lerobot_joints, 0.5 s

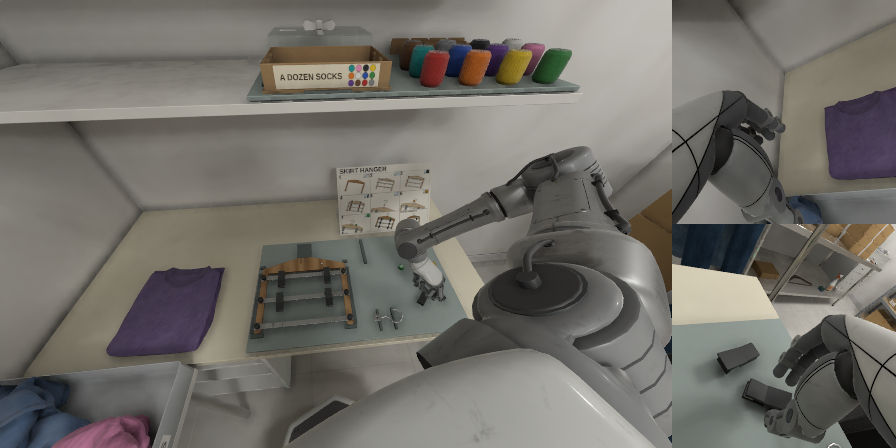R joints 44 80 -92 118 84 -78 -147, 310 -485 830, -1 1 -100, -97 -26 1, 36, tips 14 24 134, 26 77 135, 7 76 135, -11 43 71. L joints 1 76 13 136 65 -82 42, 495 449 1172, 0 0 -100, -100 0 0, 104, tips 9 10 133, 25 -112 135, 6 -113 135, -11 -113 131. Torso joints 835. Base. Head -29 46. Camera 124 -39 1535, 61 -33 -72, -48 -88 0
{"right_j1.pos": 44.2, "right_j2.pos": 79.8, "right_j3.pos": -92.0, "right_j4.pos": 117.9, "right_j5.pos": 84.0, "right_j6.pos": -78.4, "right_j7.pos": -147.1, "right_grip.pos": 35, "right_thumb_x.pos": 14.3, "right_thumb_y.pos": 24.5, "right_thumb_z.pos": 134.3, "right_index_x.pos": 25.7, "right_index_y.pos": 76.8, "right_index_z.pos": 135.5, "right_middle_x.pos": 6.6, "right_middle_y.pos": 76.2, "right_middle_z.pos": 134.9, "right_ring_x.pos": -10.6, "right_ring_y.pos": 43.5, "right_ring_z.pos": 71.3, "left_j1.pos": 1.4, "left_j2.pos": 76.4, "left_j3.pos": 12.7, "left_j4.pos": 135.5, "left_j5.pos": 65.0, "left_j6.pos": -82.0, "left_j7.pos": 42.0, "left_grip.pos": 100, "left_thumb_x.pos": 8.8, "left_thumb_y.pos": 9.9, "left_thumb_z.pos": 133.1, "left_index_x.pos": 24.9, "left_index_y.pos": -112.5, "left_index_z.pos": 134.8, "left_middle_x.pos": 6.5, "left_middle_y.pos": -112.6, "left_middle_z.pos": 135.3, "left_ring_x.pos": -11.4, "left_ring_y.pos": -113.3, "left_ring_z.pos": 131.3, "t1.pos": 835.0, "forward.pos": 0.0, "left.pos": 0.0, "turn_left.pos": 0.0, "pan.pos": -28.6, "tilt.pos": 45.7}

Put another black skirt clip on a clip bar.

{"right_j1.pos": 42.8, "right_j2.pos": 79.9, "right_j3.pos": -94.1, "right_j4.pos": 118.4, "right_j5.pos": 76.9, "right_j6.pos": -78.7, "right_j7.pos": -151.5, "right_grip.pos": 34, "right_thumb_x.pos": 14.4, "right_thumb_y.pos": 24.0, "right_thumb_z.pos": 134.2, "right_index_x.pos": 25.7, "right_index_y.pos": 77.1, "right_index_z.pos": 135.5, "right_middle_x.pos": 6.6, "right_middle_y.pos": 76.3, "right_middle_z.pos": 134.9, "right_ring_x.pos": -10.6, "right_ring_y.pos": 43.6, "right_ring_z.pos": 71.4, "left_j1.pos": 1.4, "left_j2.pos": 76.4, "left_j3.pos": 12.7, "left_j4.pos": 135.5, "left_j5.pos": 65.0, "left_j6.pos": -82.0, "left_j7.pos": 42.0, "left_grip.pos": 100, "left_thumb_x.pos": 8.8, "left_thumb_y.pos": 9.9, "left_thumb_z.pos": 133.1, "left_index_x.pos": 24.9, "left_index_y.pos": -112.5, "left_index_z.pos": 134.8, "left_middle_x.pos": 6.5, "left_middle_y.pos": -112.6, "left_middle_z.pos": 135.3, "left_ring_x.pos": -11.4, "left_ring_y.pos": -113.3, "left_ring_z.pos": 131.3, "t1.pos": 835.0, "forward.pos": -0.1, "left.pos": 0.0, "turn_left.pos": 0.0, "pan.pos": -28.6, "tilt.pos": 45.7}
